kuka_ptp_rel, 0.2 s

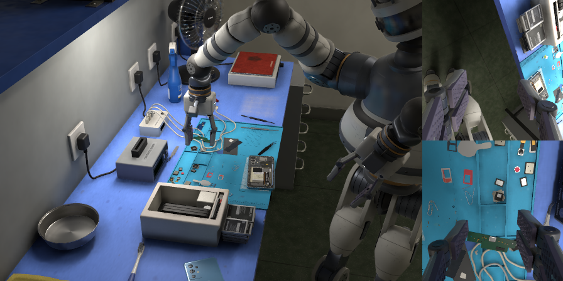R joints 143 3 -55 115 53 -46 63, 259 -463 851, 1 0 -100, 48 -88 0, 57. L joints 157 28 42 118 -28 -38 49, 331 35 966, 5 -47 -88, 7 -88 47, 60. Torso joints 435. Camera 1120 366 1576, -63 -58 -52, -67 74 -1

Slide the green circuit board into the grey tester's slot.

R: PTP_REL {A1 -0.26, A2 -0.01, A3 -0.01, A4 -0.34, A5 -0.06, A6 -0.23, A7 0.24}
R: GRIP(47.6)
L: PTP_REL {A1 -0.36, A2 -0.11, A3 0.00, A4 -0.17, A5 -0.10, A6 0.08, A7 -0.03}
